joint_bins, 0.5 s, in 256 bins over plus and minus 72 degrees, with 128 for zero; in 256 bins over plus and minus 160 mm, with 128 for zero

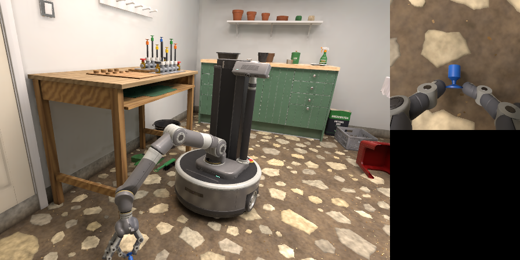R joints 10 60 -1 75 15 47 -18, 756 -55 57, 17 26 -95, 89 -45 4, 25, tips 0 -27 175, 30 107 170, 0 21 177, -30 108 170. Torso joints 26. Base. Camera 1321 680 999, -79 -53 -32, -57 82 5

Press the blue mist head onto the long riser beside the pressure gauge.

96 129 100 126 103 142 157 16 128 133 126 128 123 130 128 120 124 128 129 127 128 128 128 128
